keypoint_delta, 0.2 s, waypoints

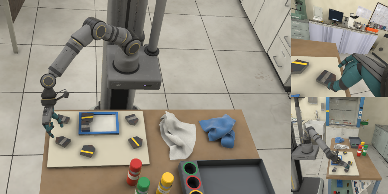R -224 1223 844, 47 86 -22, -44 1 -90, 34, tips 13 7 105, 13 71 105, 5 36 62. Base. Camera 1302, 10 75 66, 99 -13 0

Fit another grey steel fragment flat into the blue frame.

R490507498511495503511494493t500500500i500500500m500500500 B500500500
